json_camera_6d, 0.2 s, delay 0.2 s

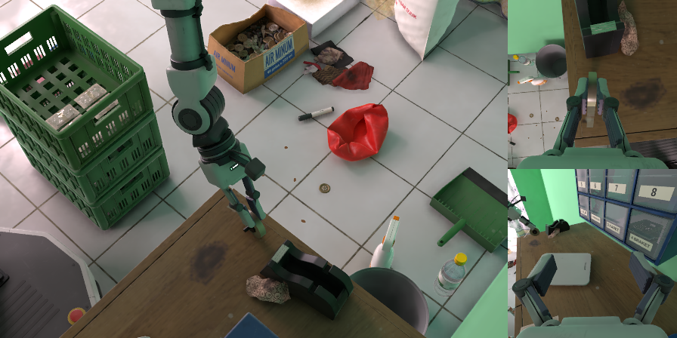R -361 421 703, 95 -23 21, 31 79 -53, 96. L -3 79 1091, 38 80 46, -76 56 -34, 11. Camera 1019, -2 -54 -84
{"right": {"position": [-0.361, 0.421, 0.703], "rotation": [0.042, -0.571, -0.820, 0.313, 0.787, -0.532], "gripper": 0.096}, "left": {"position": [-0.003, 0.079, 1.091], "rotation": [0.530, 0.212, -0.821, -0.756, 0.556, -0.345], "gripper": 0.011}}

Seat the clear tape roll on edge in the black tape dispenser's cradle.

{"right": {"position": [-0.361, 0.421, 0.703], "rotation": [0.041, -0.571, -0.820, 0.313, 0.787, -0.532], "gripper": 0.096}, "left": {"position": [-0.002, 0.070, 1.075], "rotation": [0.536, 0.209, -0.818, -0.751, 0.561, -0.349], "gripper": 0.008}}
